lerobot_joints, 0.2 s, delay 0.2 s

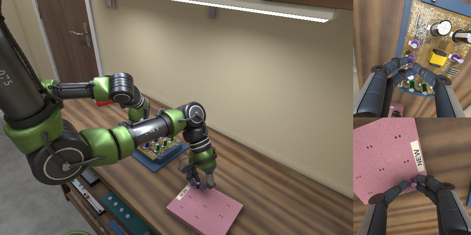R joints 9 2 84 -37 -86 -89, 463 -340 819, 0 5 -100, 11 99 5, 15, tips 0 -16 146, 12 15 146, -12 15 147. L joints -40 8 83 -30 -67 -125, 470 -49 853, -4 0 -100, 99 16 -4, 0, tips 0 7 143, 12 -14 147, -12 0 143. Torso joints 737. Base. Camera 38 -633 1415, 61 56 -56, 68 -73 1
{"right_j1.pos": 8.7, "right_j2.pos": 2.5, "right_j3.pos": 83.8, "right_j4.pos": -37.2, "right_j5.pos": -85.7, "right_j6.pos": -89.5, "right_grip.pos": 12, "right_thumb_x.pos": 0.0, "right_thumb_y.pos": -16.5, "right_thumb_z.pos": 145.5, "right_index_x.pos": 11.5, "right_index_y.pos": 15.3, "right_index_z.pos": 146.5, "right_middle_x.pos": -11.5, "right_middle_y.pos": 15.2, "right_middle_z.pos": 146.6, "left_j1.pos": -40.4, "left_j2.pos": 7.8, "left_j3.pos": 83.1, "left_j4.pos": -30.1, "left_j5.pos": -67.4, "left_j6.pos": -124.7, "left_grip.pos": 0, "left_thumb_x.pos": 0.0, "left_thumb_y.pos": 7.1, "left_thumb_z.pos": 143.4, "left_index_x.pos": 11.5, "left_index_y.pos": -14.1, "left_index_z.pos": 147.1, "left_middle_x.pos": -11.5, "left_middle_y.pos": 0.3, "left_middle_z.pos": 143.0, "t1.pos": 737.4, "forward.pos": 0.0, "left.pos": 0.0, "turn_left.pos": 0.0}

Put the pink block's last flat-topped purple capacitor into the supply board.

{"right_j1.pos": 8.8, "right_j2.pos": 2.5, "right_j3.pos": 83.8, "right_j4.pos": -37.2, "right_j5.pos": -85.6, "right_j6.pos": -89.6, "right_grip.pos": 4, "right_thumb_x.pos": 0.0, "right_thumb_y.pos": -12.0, "right_thumb_z.pos": 144.6, "right_index_x.pos": 11.5, "right_index_y.pos": 12.0, "right_index_z.pos": 145.6, "right_middle_x.pos": -11.5, "right_middle_y.pos": 10.2, "right_middle_z.pos": 146.6, "left_j1.pos": -39.8, "left_j2.pos": 7.3, "left_j3.pos": 86.8, "left_j4.pos": -29.7, "left_j5.pos": -70.7, "left_j6.pos": -125.0, "left_grip.pos": 0, "left_thumb_x.pos": 0.0, "left_thumb_y.pos": 6.5, "left_thumb_z.pos": 144.0, "left_index_x.pos": 11.5, "left_index_y.pos": -6.2, "left_index_z.pos": 144.2, "left_middle_x.pos": -11.5, "left_middle_y.pos": -3.4, "left_middle_z.pos": 144.6, "t1.pos": 737.5, "forward.pos": 0.1, "left.pos": 0.0, "turn_left.pos": 0.0}
